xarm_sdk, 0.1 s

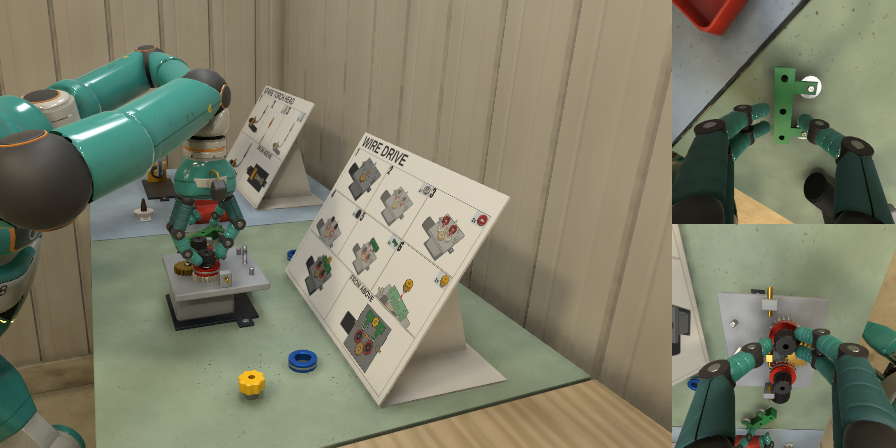R 463 15 113, -1 -1 -100, -81 -59 1, 23, tips 0 -21 145, 12 19 147, -12 19 146. L 346 323 55, -1 1 -100, 97 -24 -1, 30, tips 0 24 145, 12 -23 146, -12 -23 147. Base. Camera 740 -747 444, -10 94 -33, 99 12 4
right.set_servo_cartesian([463.3, 14.8, 113.4, 179.4, -0.2, -53.7])
right.set_gripper_position(155)
right.move_thumb(0.0, -20.7, 145.5)
right.move_index(11.5, 19.5, 146.6)
right.move_middle(-11.5, 19.4, 146.2)
left.set_servo_cartesian([346.2, 323.4, 55.3, -179.2, -0.1, 75.9])
left.set_gripper_position(199)
left.move_thumb(0.0, 23.7, 145.1)
left.move_index(11.5, -23.2, 146.3)
left.move_middle(-11.5, -22.6, 146.5)
base.move(0.0, 0.0, 0.0)

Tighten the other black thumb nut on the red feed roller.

right.set_servo_cartesian([463.1, 14.7, 113.2, 179.4, -0.2, -57.8])
right.set_gripper_position(101)
right.move_thumb(0.0, -15.7, 145.5)
right.move_index(11.5, 14.5, 146.5)
right.move_middle(-11.5, 15.7, 146.2)
left.set_gripper_position(201)
left.move_thumb(0.0, 23.6, 144.5)
left.move_index(11.5, -23.6, 146.2)
left.move_middle(-11.5, -22.6, 146.0)
base.move(0.0, -0.2, 0.0)
